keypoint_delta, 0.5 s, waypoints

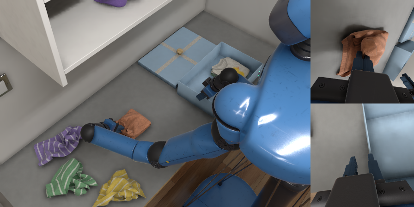R 233 1197 981, -35 89 30, 64 0 76, 28. L -143 1293 854, 46 69 55, 45 -72 53, 5. Base. Camera 1333, 1 79 61, 100 -1 0

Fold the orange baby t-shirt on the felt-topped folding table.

R500500500 L498496496509485513486520486 B500500500
